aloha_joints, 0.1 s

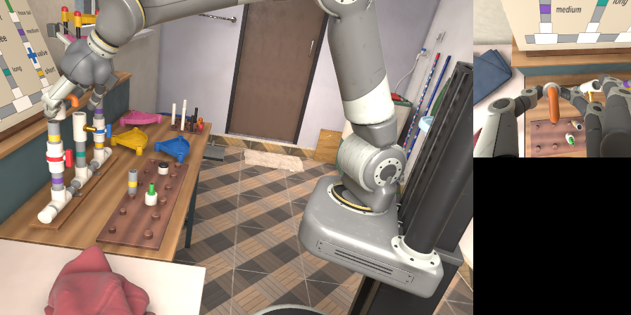R joints -38 23 -19 89 -9 40 87, 730 258 274, 56 11 -82, 24 -97 3, 26, tips 0 -27 175, 30 95 176, 0 22 177, -30 95 176. Torso joints 647. Base. Camera 122 792 544, 29 -86 -42, -91 -38 15
[-0.662, 0.400, -0.325, 1.555, -0.165, 0.705, 1.520, 0.17, 0.000, -0.027, 0.175, 0.030, 0.095, 0.176, 0.000, 0.022, 0.177, -0.030, 0.095, 0.176, 0.647, 0.000, 0.000, 0.000]

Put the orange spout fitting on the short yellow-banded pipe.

[-0.655, 0.436, -0.324, 1.526, -0.156, 0.699, 1.527, 0.07, 0.000, -0.001, 0.164, 0.030, 0.095, 0.176, 0.000, -0.017, 0.157, -0.030, 0.095, 0.176, 0.647, 0.000, 0.000, 0.000]
